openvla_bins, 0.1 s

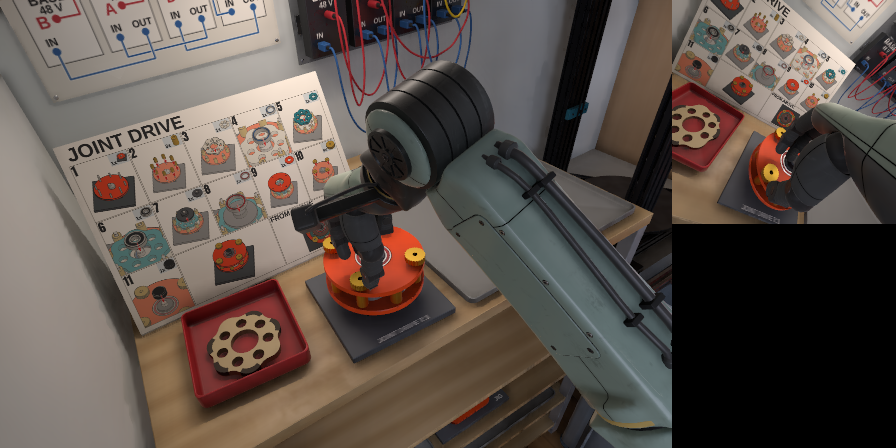R 30 45 530, 11 78 62, -33 -56 76, 41, tips 19 26 149, 31 86 150, 8 86 150, -13 49 80. Base. Camera 504, -11 -78 -62

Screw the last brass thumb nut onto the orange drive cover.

138 116 130 128 128 128 125 128 126 128 128 130 128 128 130 128 128 128 128 128 128 128
